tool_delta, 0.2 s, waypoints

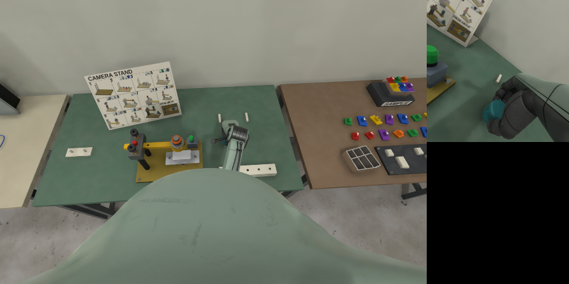R 70 893 523, 0 100 0, -6 0 100, 40, tips 20 25 149, 31 84 150, 8 84 150, -13 49 74. Base. Camera 942, 0 87 49, 100 0 0

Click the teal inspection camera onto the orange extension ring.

R500501499499500500486t501515497i499492498m500493498r500501497 B500500500
